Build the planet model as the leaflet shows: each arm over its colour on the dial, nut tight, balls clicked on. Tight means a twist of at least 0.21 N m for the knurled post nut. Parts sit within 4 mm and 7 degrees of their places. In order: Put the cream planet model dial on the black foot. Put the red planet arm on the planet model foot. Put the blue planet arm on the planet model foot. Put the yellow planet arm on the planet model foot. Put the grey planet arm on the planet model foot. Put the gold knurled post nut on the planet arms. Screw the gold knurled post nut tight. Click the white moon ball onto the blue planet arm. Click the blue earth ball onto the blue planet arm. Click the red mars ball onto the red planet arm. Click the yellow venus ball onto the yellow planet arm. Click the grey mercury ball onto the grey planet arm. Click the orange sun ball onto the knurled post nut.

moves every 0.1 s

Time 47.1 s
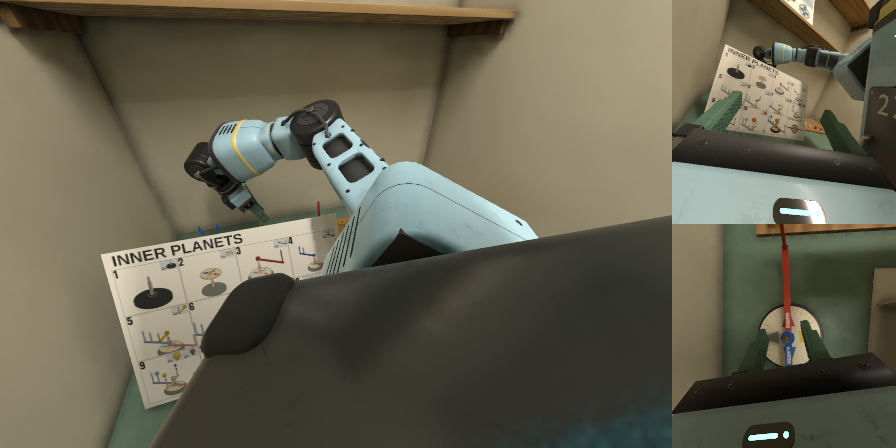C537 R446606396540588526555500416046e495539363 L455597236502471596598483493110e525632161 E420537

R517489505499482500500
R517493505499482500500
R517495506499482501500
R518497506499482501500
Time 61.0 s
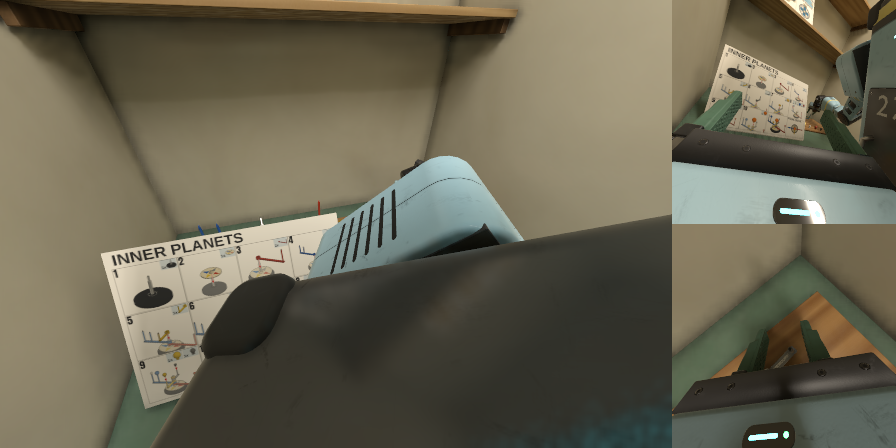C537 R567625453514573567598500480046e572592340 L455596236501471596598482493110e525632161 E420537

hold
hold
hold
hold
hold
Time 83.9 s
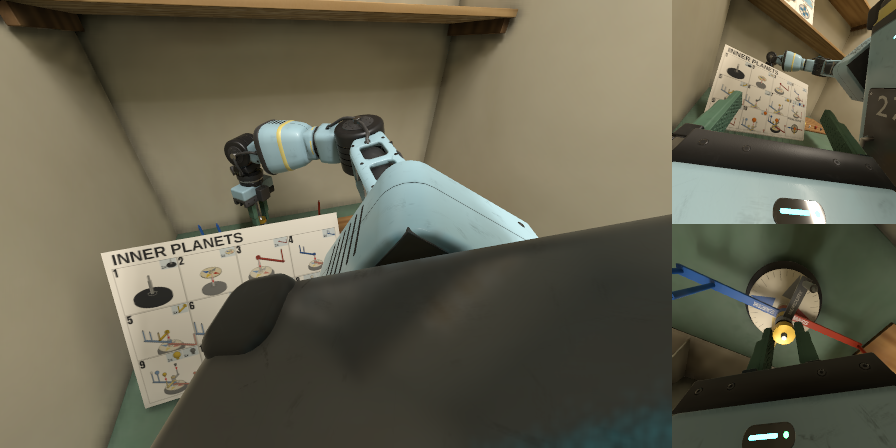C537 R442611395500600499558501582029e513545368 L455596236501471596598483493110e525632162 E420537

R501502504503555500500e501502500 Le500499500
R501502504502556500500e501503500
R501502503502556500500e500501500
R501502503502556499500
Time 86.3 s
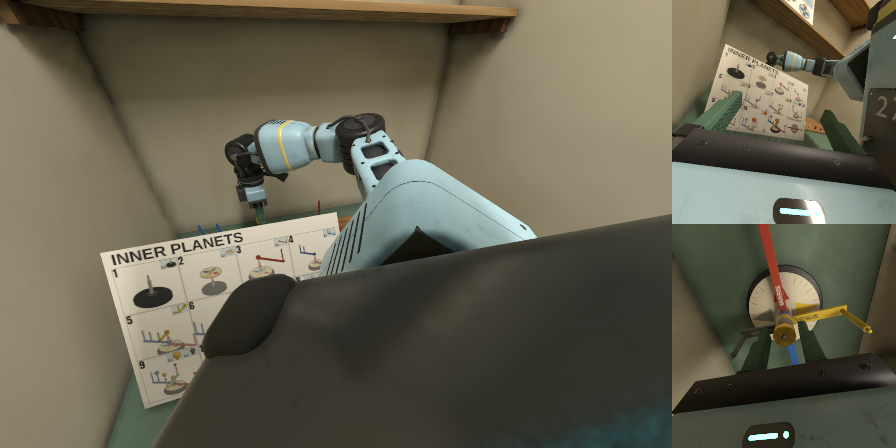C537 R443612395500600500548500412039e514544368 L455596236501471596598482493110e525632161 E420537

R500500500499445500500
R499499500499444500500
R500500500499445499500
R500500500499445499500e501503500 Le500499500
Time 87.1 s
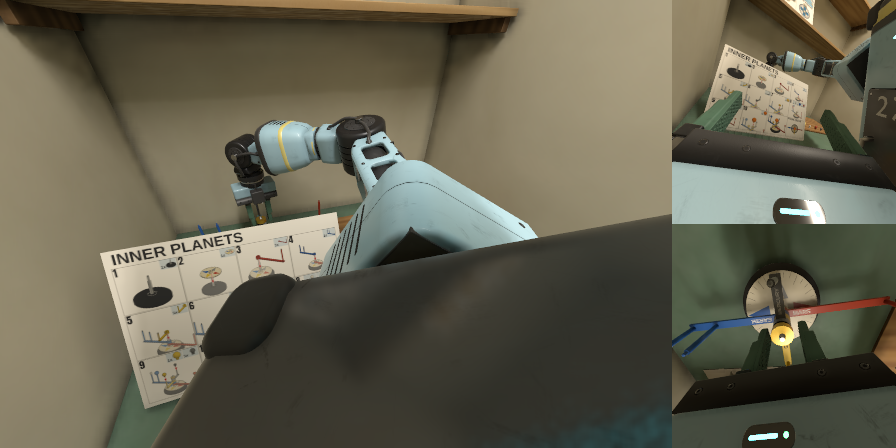C537 R443612395500600500583500556039e514545368 L455596236501471596598483493110e525632161 E420537

R500500500499445500500
R500500500499445500500e500503500 Le500499500
R500500500499445499500
R500500501499444499500
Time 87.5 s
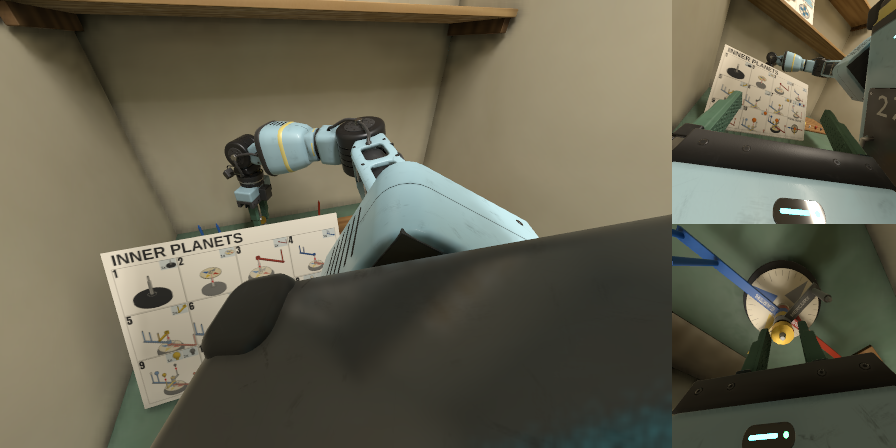C537 R443612395500600500514500599039e514546368 L455596236501471596598483493110e525632161 E420537

R500500501499444500500
R500500500499445500500
R500500500499445500500
R500500500499445500500e500503500 Le500499500
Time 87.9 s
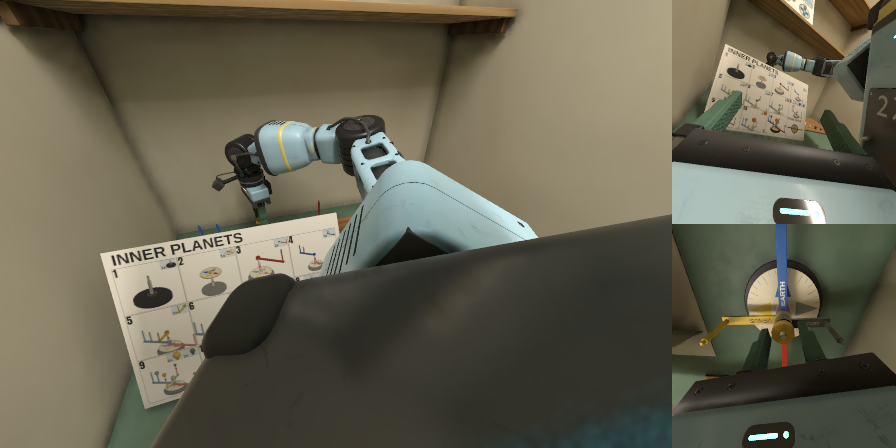C537 R442612395500600500436500576039e514545368 L455596236501471596598483493110e525632161 E420537

R500500500499445499500
R500500500499445499500
R500499500499444500500
R500499500499444500500
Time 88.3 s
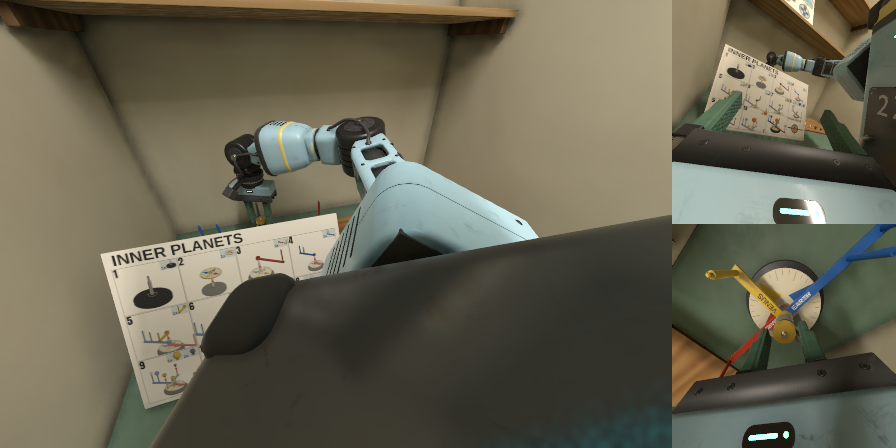C537 R442612395500600500400500503039e514546368 L455596236501471596598482493110e525632161 E420537

R500500500499445499500e500502499
R500500500499445499500
R500500501499448499500
R500499500499468500500
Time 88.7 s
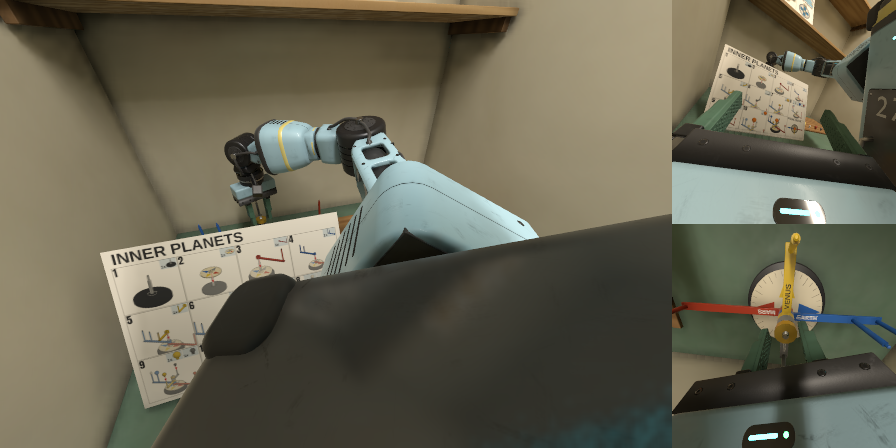C537 R443611395500600500426500433039e514546368 L455596236501471596598483493110e525632161 E420537

R500501500499489500500
hold
hold
R500500500500500500461
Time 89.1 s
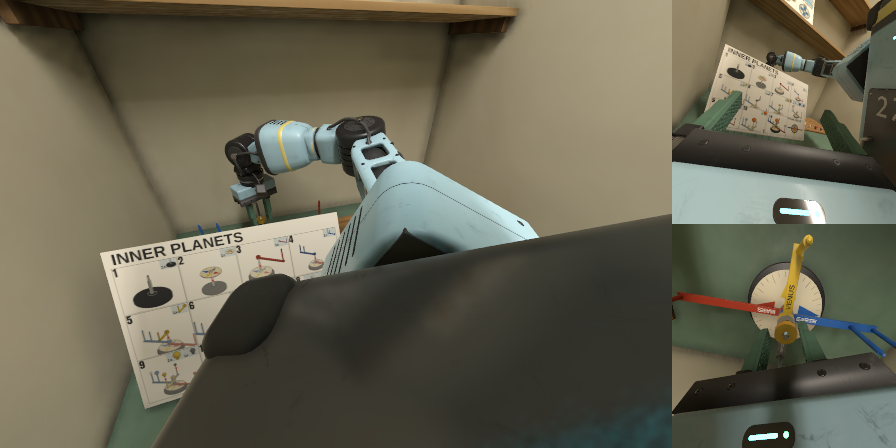C537 R443611395500600500429500430039e514546368 L455596236501471596598483493110e525632161 E420537

hold
hold
hold
R501500501501505500500
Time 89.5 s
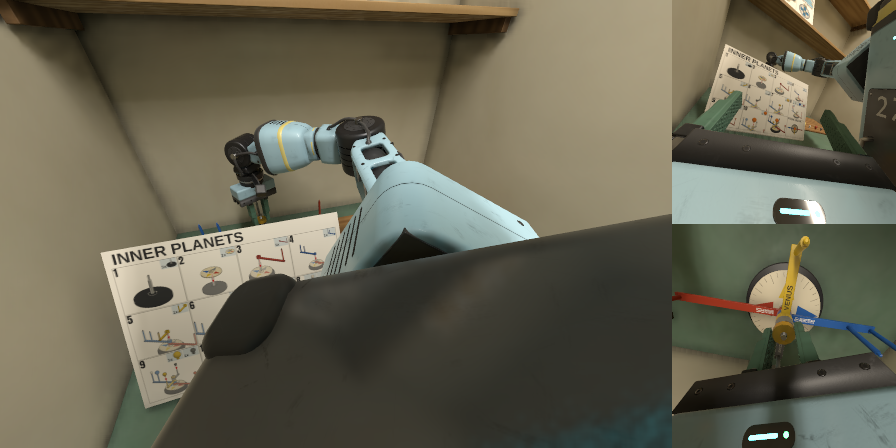C537 R442611395500600499429499430029e514546368 L455596236501471596598482493110e525632161 E420537

R501500501501524500500
R502500502501544500500
R502500502501554500500e501502500 Le500499500
R502500501502556500500
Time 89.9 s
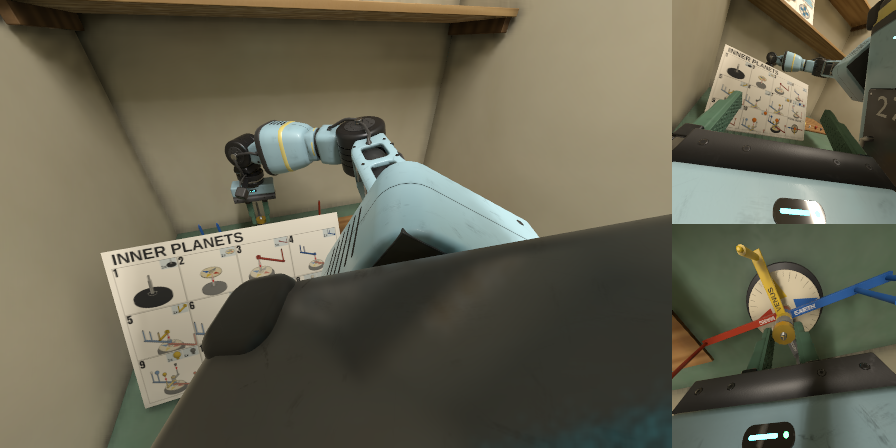C537 R442612395499600499401499487029e514546368 L455596236502471596598483493110e525632161 E420537

R501500501502556500500
R501500501501556500500
R501500501501557500500
R501500501501557500500e500502500 Le500499500
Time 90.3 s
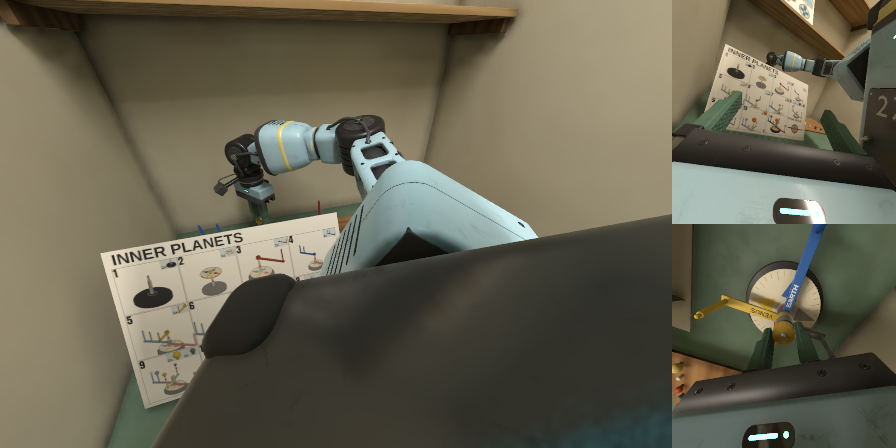C537 R442612395500600499424500565029e514545368 L455596236501471596598482493110e525632161 E420537

R501500502502556500500
R501500502502556500500
R500500502502556500500
R500500502502556500500
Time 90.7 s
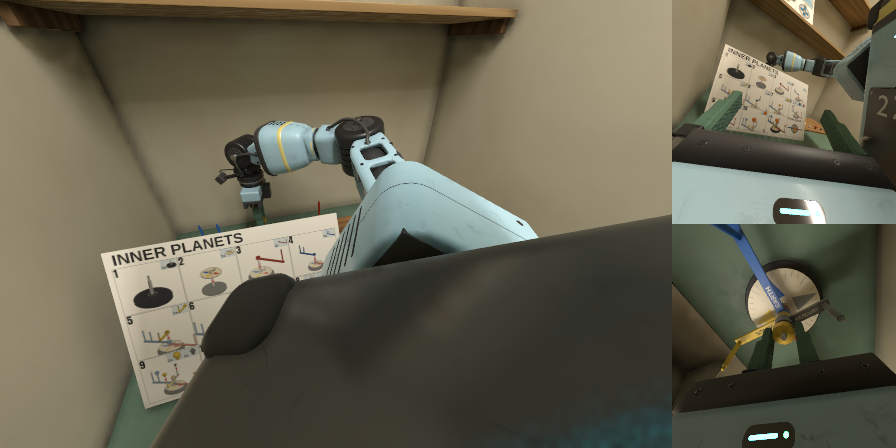C537 R442612395500600499497501600029e514546368 L455596236501471596598483493110e525632161 E420537

R500500502502556500500e501501500
R500500502502556500500
R500500502502556500500
R500500503503556500500
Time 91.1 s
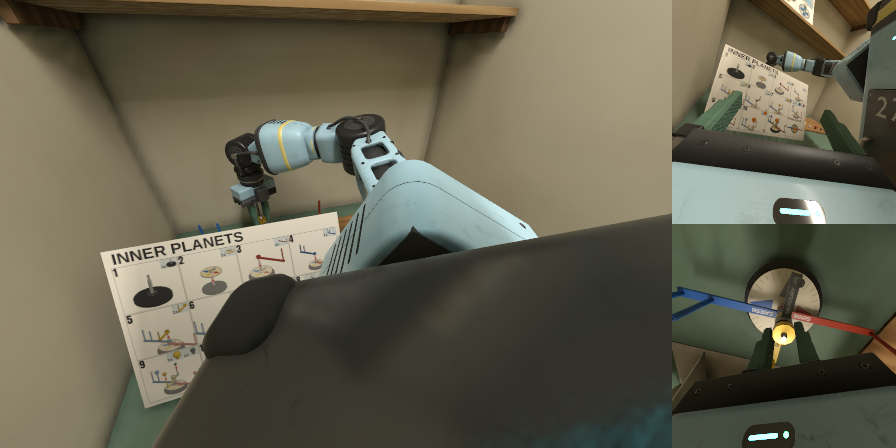C537 R443611395500600499573501569029e514545368 L455596236501471596598483493110e525632161 E420537

R501500503503555500500e501501500 Le500499500
R501500503502555500500
R501500503502556499500
R501500503502556499500
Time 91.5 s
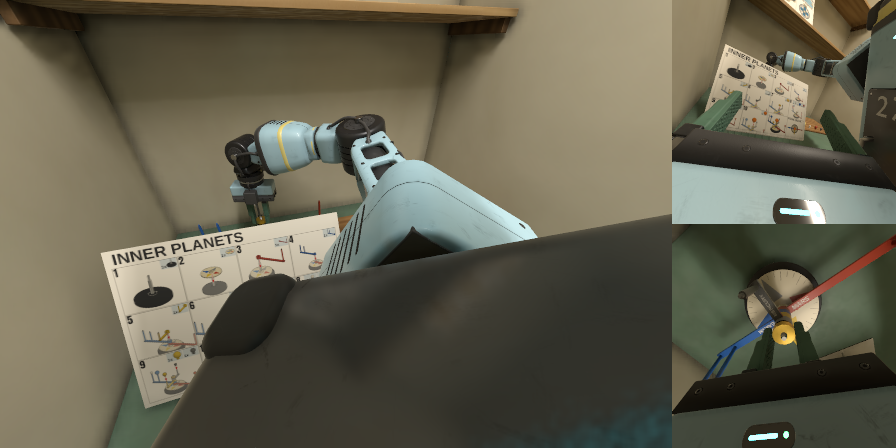C537 R442612395500600499600500493029e514545368 L455596236501471596598483493110e525632161 E420537

R501500503502556500500
R501500503502556500500e500502500 Le500499500
R501500503502556500500
R501500503502556500500
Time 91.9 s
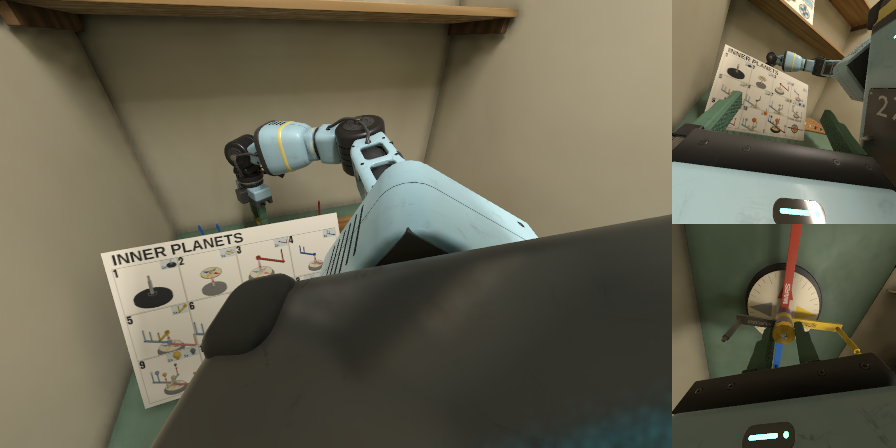C537 R442612395500600499561500421029e514545368 L455596236501471596598483493110e525632161 E420537

R502500503502556500500
R502500502502552500500
R502500502501533500500
hold
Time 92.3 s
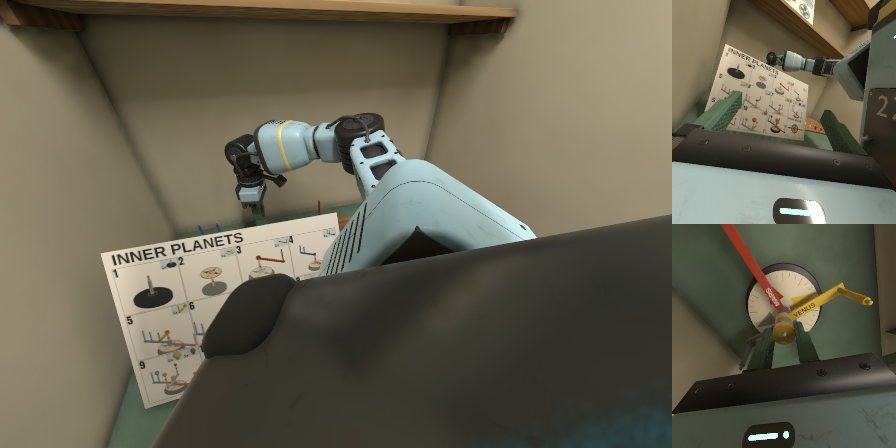C537 R442612395499600499506499400029e514544368 L455596236501471596598482493110e525632161 E420537

R502500502501502499500
hold
R502500502501500499510
R502500502501500500509
hold
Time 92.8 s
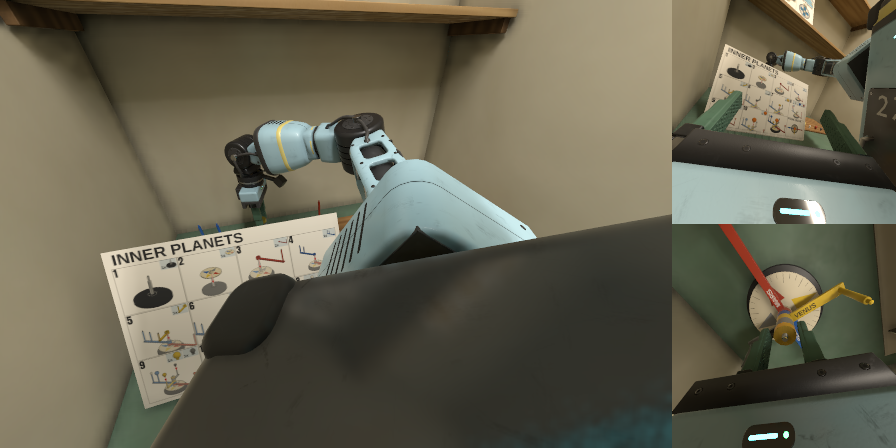C537 R443612395500600500505500400038e514545368 L455596236501471596598482493110e525632161 E420537

hold
R499500500500496499500
R499500500500476499500e500502501
R500500500499456500500
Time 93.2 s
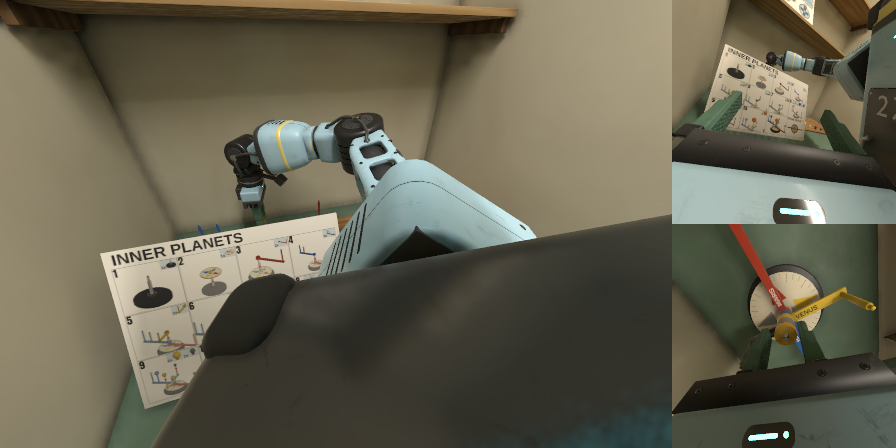C537 R442612395500600500520500402038e514545368 L455596236501471596598482493110e525632161 E420537

R501500500499447500500
R500500500499445500500
R500500500499444499500
R499500500499444499500e500503500 Le500499500
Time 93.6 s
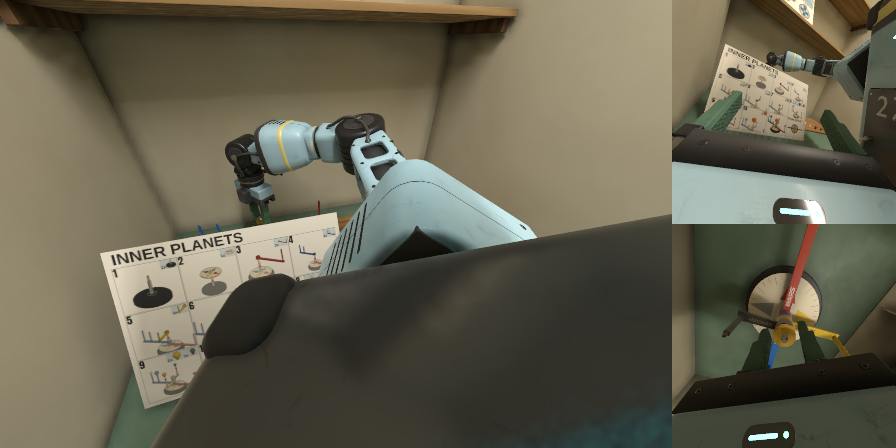C537 R443612395500600500585500448038e514545368 L455596236501471596598483493110e525632161 E420537

R500500500499445500500
R501501500499445500500
R500500500499445500500
R500499500499445499500
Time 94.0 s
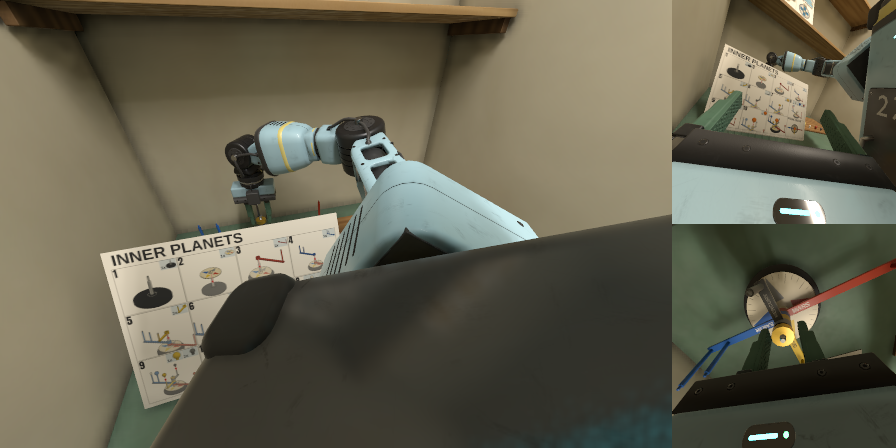C537 R442612395500600500596500528038e514546368 L455596236501471596598483493110e525632161 E420537

R500500500499444499500
R499500500499444500500e501502501
R500500500499445500500
R501500500499445500500
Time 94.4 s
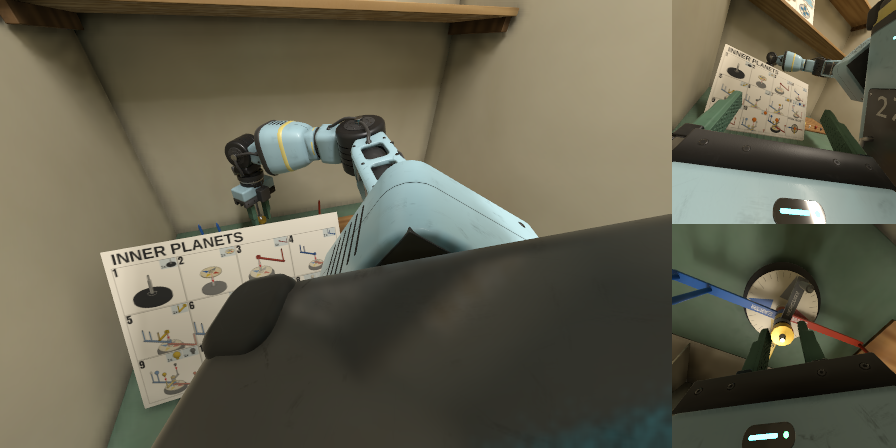C537 R443612395500600500543500590038e514545368 L455596236501471596598482493110e525632161 E420537

R500499500499445500500
R500500500499445499500
R500500500499445499500e499503500 Le500499500
R500500500499444500500
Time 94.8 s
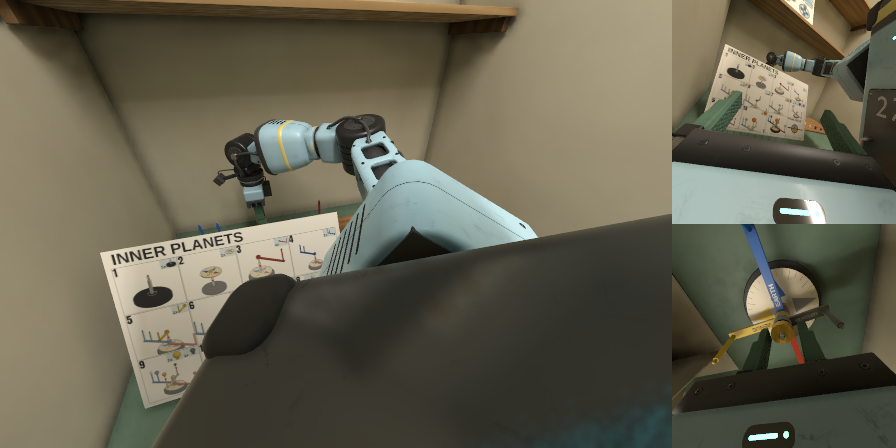C537 R443611395500600500462500593038e514546368 L455596236501471596598483493110e525632161 E420537

R500501500499445500500
R500500500499445499500
R500500500499444499500
R500500500498444500500
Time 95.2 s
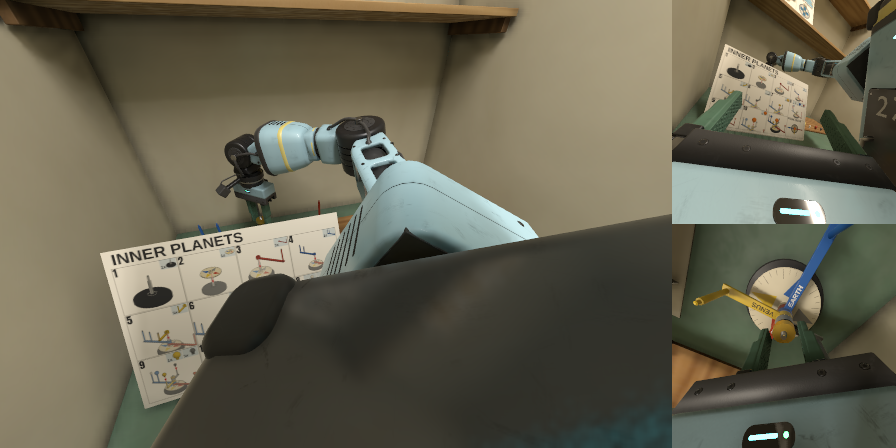C537 R443612395500600500406500534038e514546368 L455596236501471596598482493110e525632161 E420537

R500500500499445500500e500503500 Le500499500
R500500500499445499500
R500500500499445499500
R500500500499449500500
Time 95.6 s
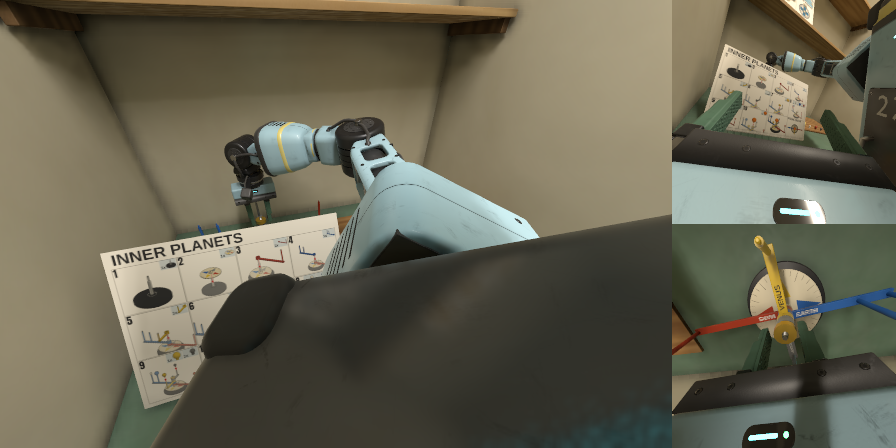C537 R442612395500600500412500453038e514546368 L455596236501471596598483493110e525632161 E420537

R500500500499468500500
R500500500500488500500
hold
hold
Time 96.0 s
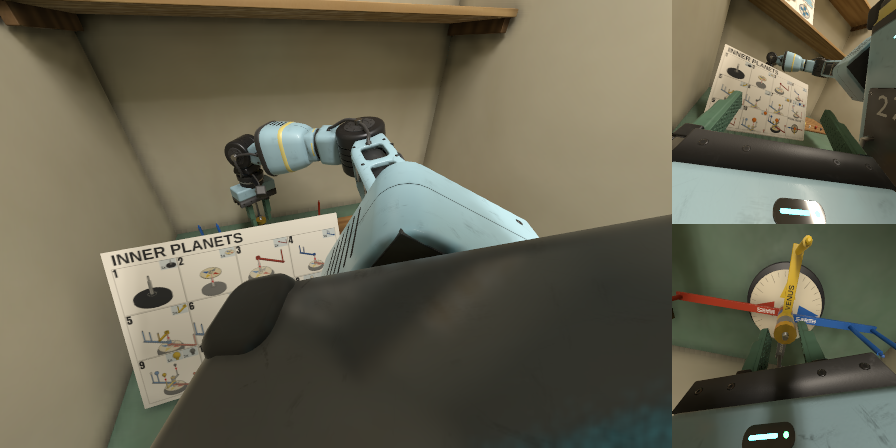C537 R442612395500600500429500430038e514546368 L455596236501471596598482493110e525632161 E420537

R500500500500501500462
hold
hold
hold
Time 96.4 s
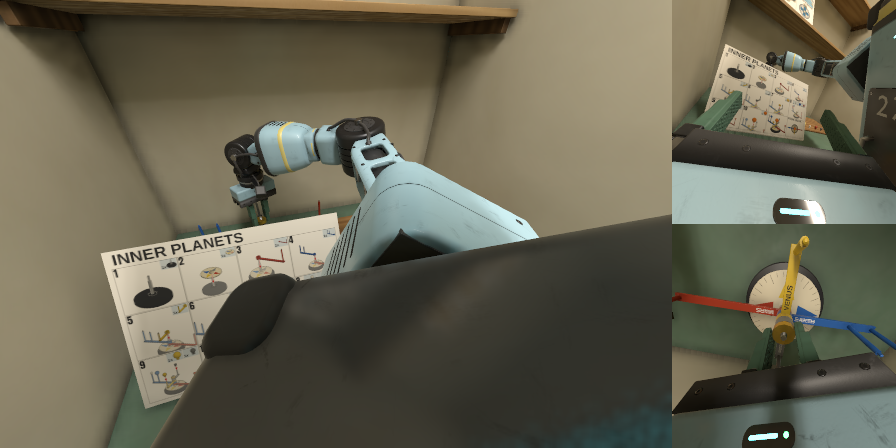C537 R442612395500600500429500430029e514546368 L455596236501471596598482493110e525632161 E420537

R502500502500504499500
R502500502501523499500
R502500502501544500500e501501499
R501500502501554500500
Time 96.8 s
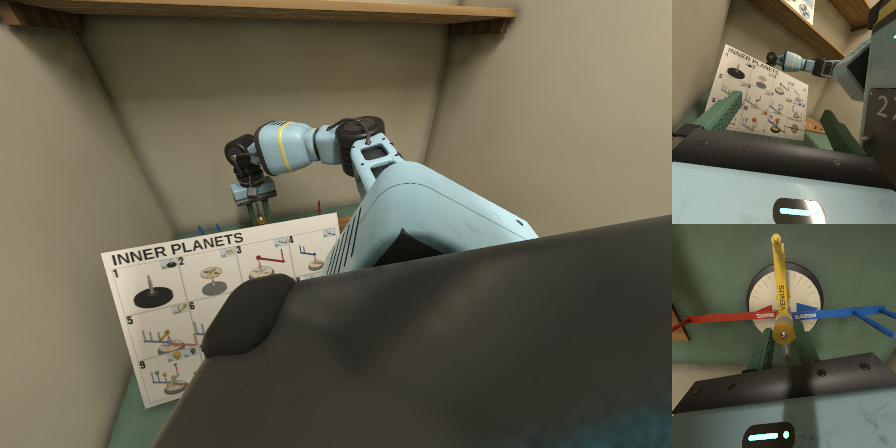C537 R442612395500600499410499457029e514546368 L455596236501471596598482493110e525632161 E420537

R501500502502556500500
R501500501502557500500e501502500 Le500499500
R501500501502557500500
R501500502501556500500
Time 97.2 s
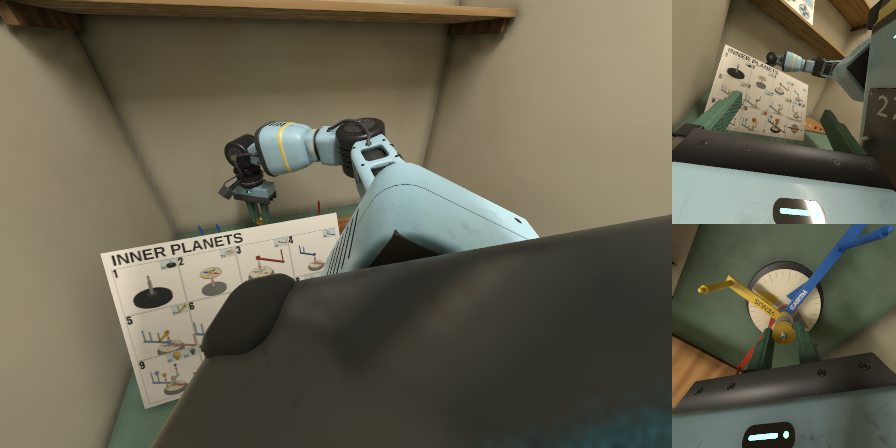C537 R442612395500600500408500539029e514546368 L455596236501471596598483493110e525632161 E420537

R501500502501556500500
R501500502502556500500
R501500502502556500500
R501500502502556500500e501501500
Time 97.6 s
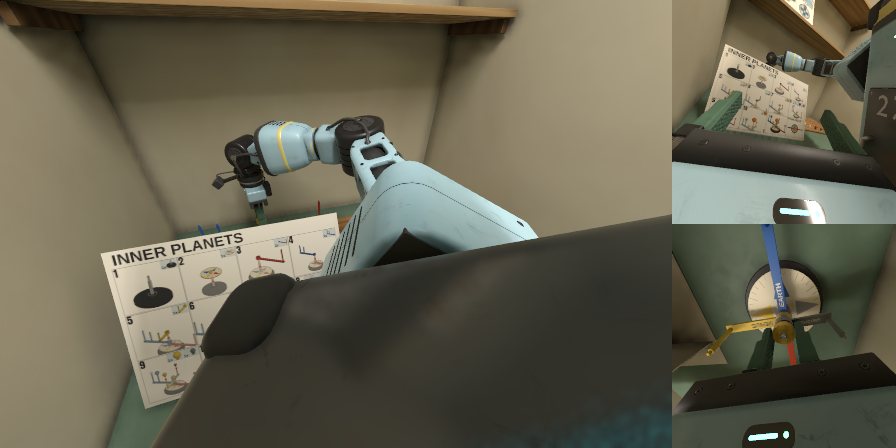C537 R442612395500600499467501594029e514545368 L455596236501471596598482493110e525632161 E420537

R500500502502556500500
R500500502502556500500
R500501502502556500500
R501501502503556500500e501502500 Le500499500
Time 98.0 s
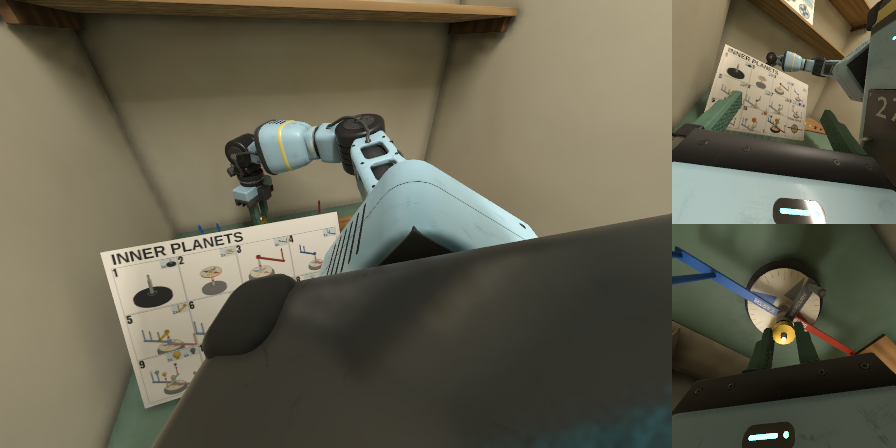C537 R443612395500600498547501588029e514545368 L455596236501471596598483493110e525632161 E420537

R501501503503556500500
R501501503502556500500
R501501503502556499500
R501501503502556499500
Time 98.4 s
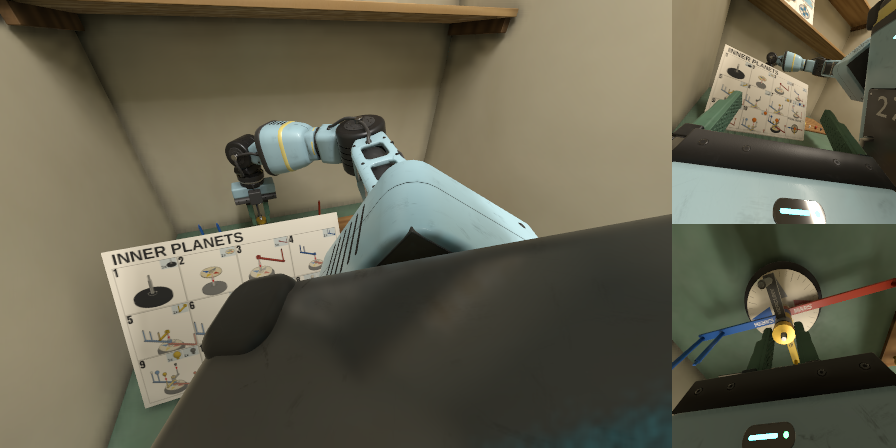C537 R442612395499600499597501524029e514545368 L455596236501471596598483493110e525632162 E420537

R501501503502556499500e500501500 Le500499500
R501501503502556499500
R501501503502556500500
R501501503502556500500
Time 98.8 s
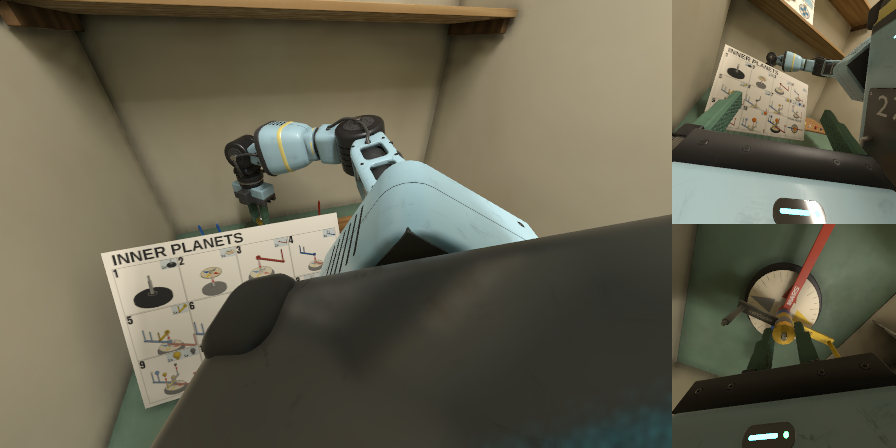C537 R442612395500600500583500444029e514545368 L455596236501471596598483493110e525632162 E420537

R501501503502556500500
R502501503502556500500e500500501
R502501502502552500500
R502501502501533500500
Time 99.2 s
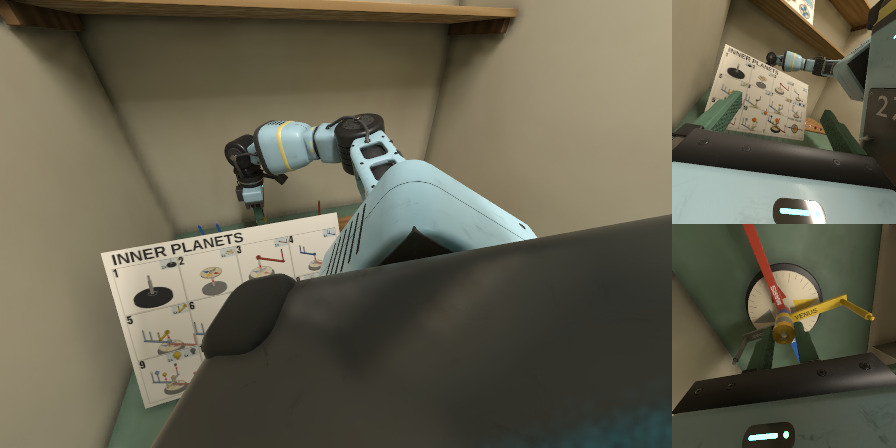C537 R442612395500600500516500401029e514545368 L455596236501471596598482493110e525632161 E420537

R502501502501512499500
R502500502501503499500
hold
hold
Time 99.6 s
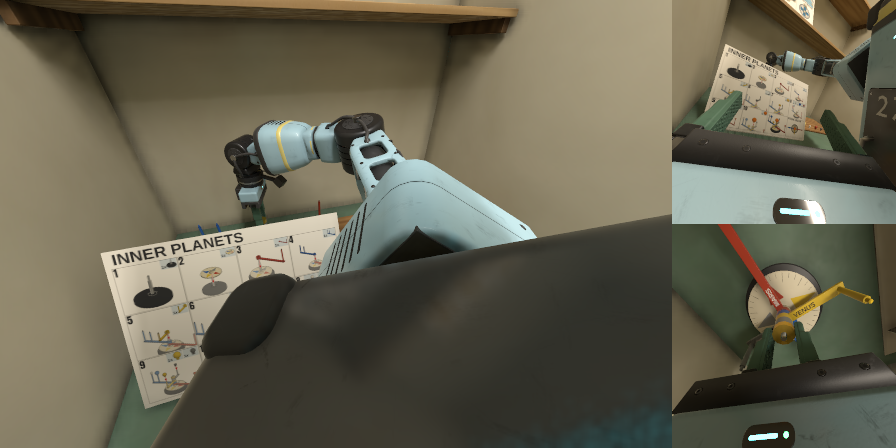C537 R442612395500600500505500400029e514544368 L455596236501471596598482493110e525632161 E420537

R502500502501500500510
R502500502501500500509
hold
R499500500
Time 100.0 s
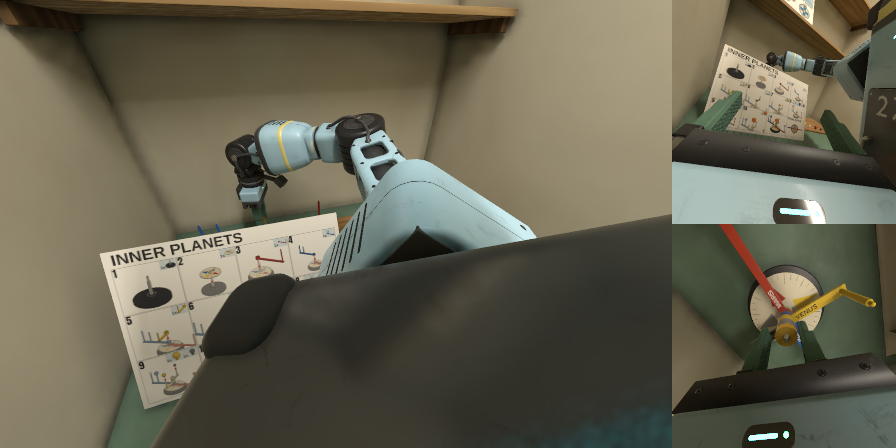C537 R443612395500600500505500400038e514545368 L455596236501471596598483493110e525632161 E420537

R499500500500496500500
R500500500499476499500
R500500500499456499500e500502501
R499500500499447500500
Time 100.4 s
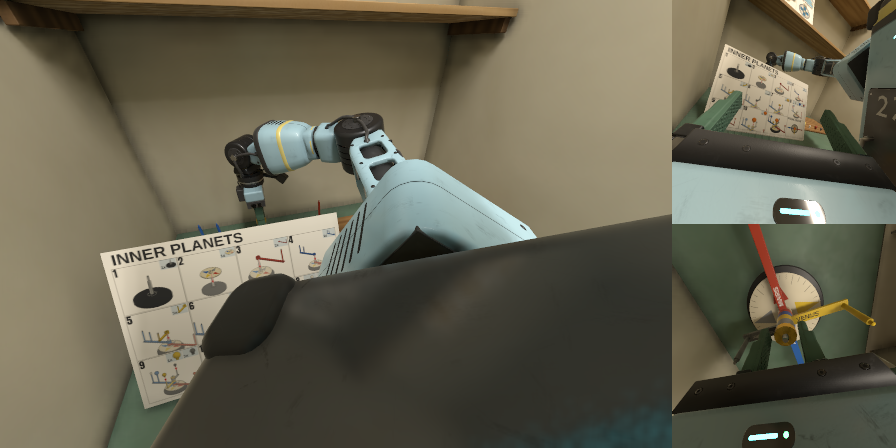C537 R442612395500600500538500408038e514545368 L455596236501471596598482493110e525632161 E420537

R500501500499445500500
R500500500499444500500
R500500500499444500500
R500500500499445500500e501503500 Le500499500
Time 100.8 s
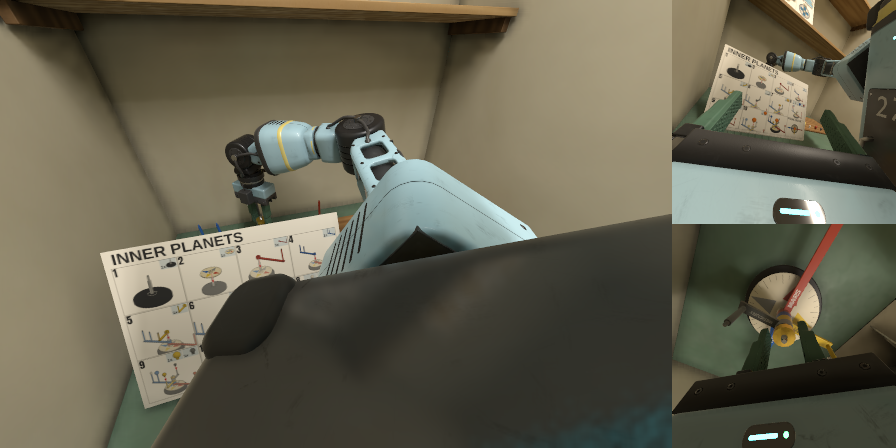C537 R443612395500600500594500467038e514545368 L455596236501471596598483493110e525632161 E420537

R500500500499445499500
R500500500499445499500
R500500500499445500500
R500500500499445500500
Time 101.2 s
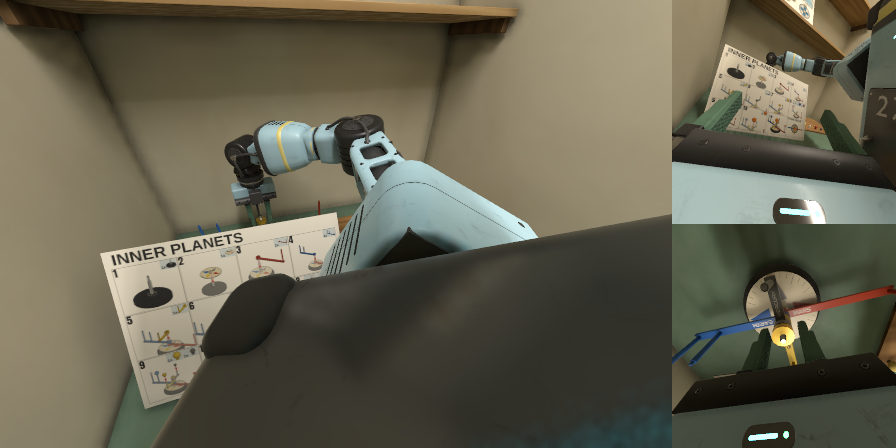C537 R443612395500600500588500547038e514545368 L455596236501471596598482493110e525632161 E420537

R500500500499445500500e501503500 Le500499500
R500500500499444500500
R501501500499444500500
R500500500499445500500
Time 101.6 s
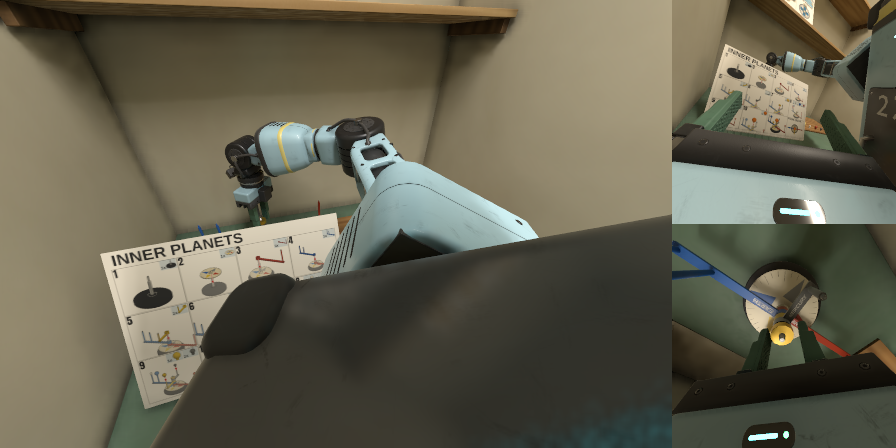C537 R442613395500600500524500597038e514546368 L455596236501471596598483493110e525632161 E420537

R500499500499445499500
R500499500499445499500e500501499
R500500500499445500500
R500501500499444500500
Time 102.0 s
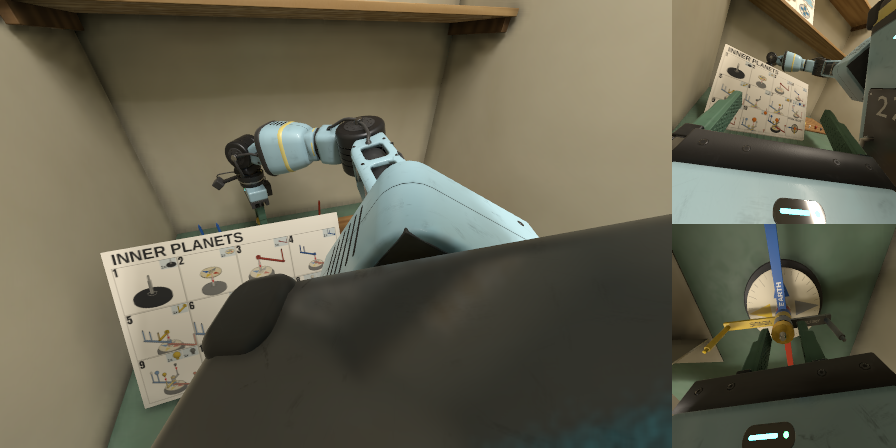C537 R443612395500600500444500583038e514546368 L455596236501471596598482493110e526632161 E420537

R500500500499444500500
R500500500499445499500e500502500 Le500499500
R500500500499445499500
R500501500499445499500
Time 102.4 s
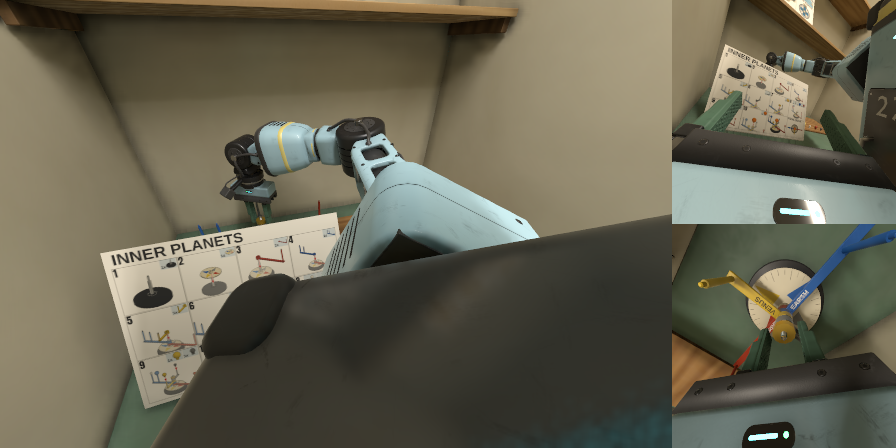C537 R443612395500600500401500514038e514546368 L455596236501471596598483493110e525632161 E420537

R500500500499445500500
R500499500499445500500
R500500500499448499500
R500500500499467499500e499503500 Le500499500
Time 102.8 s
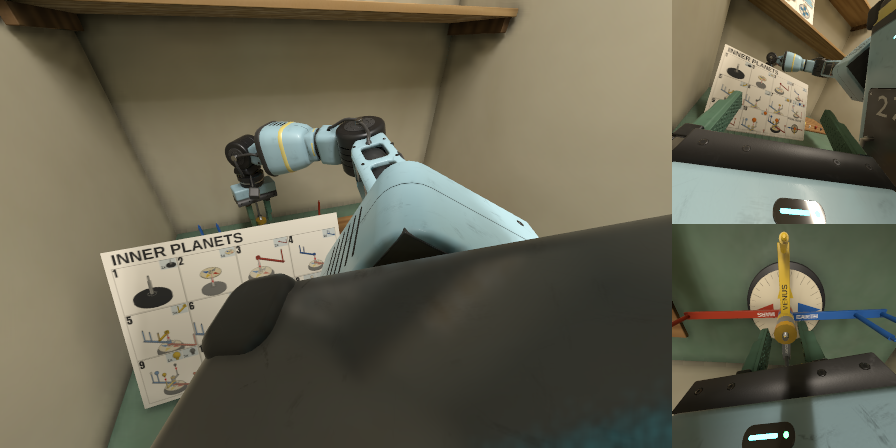C537 R442612395500600500422500437038e514546368 L455596236501471596598483493110e525632161 E420537

hold
R501501501500499500500
hold
R500500500500500500462
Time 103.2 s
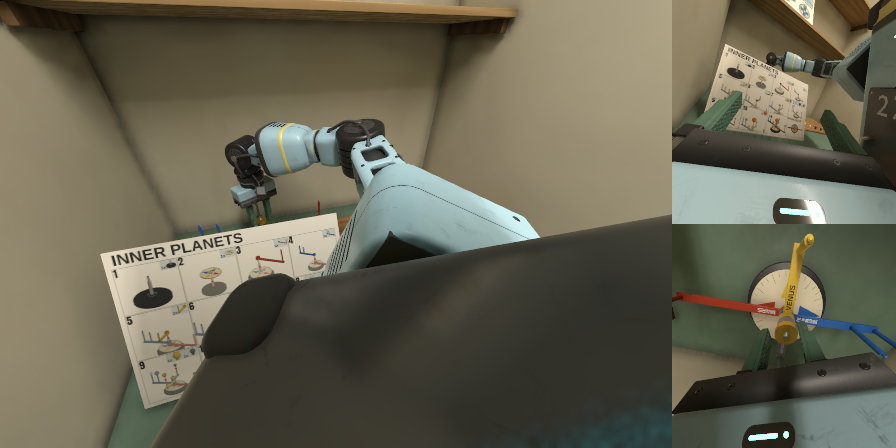C537 R442613395500600500429500430038e514547368 L455596236501471596598483493110e525632161 E420537

hold
hold
hold
R501499502500504500500
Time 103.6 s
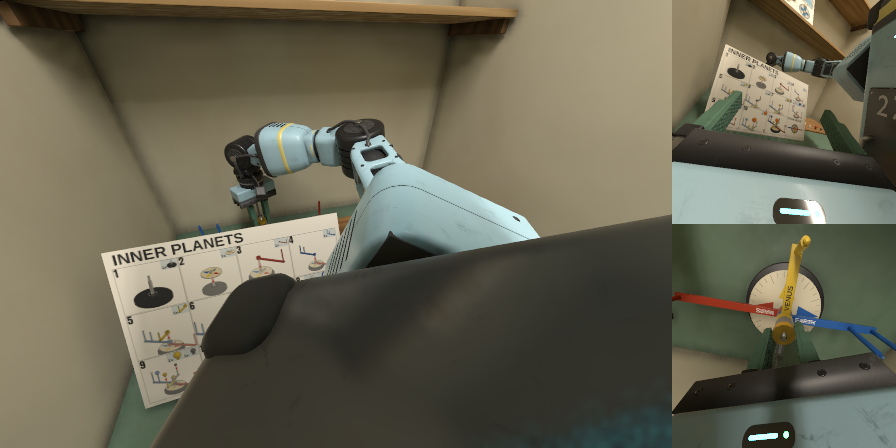C537 R442613395500600500429500430029e514547368 L455596236501471596598482493110e525632161 E420537

R501500502501524500500
R501500502501545500500
R501500502501554500500
R501500502502556500500
